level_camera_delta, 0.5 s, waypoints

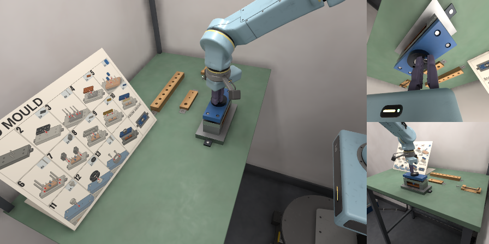R 75 447 529, -1 100 0, -83 -1 -56, 9. Camera 570, -5 71 70, 100 6 0

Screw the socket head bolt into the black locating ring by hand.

R500499505499633500498
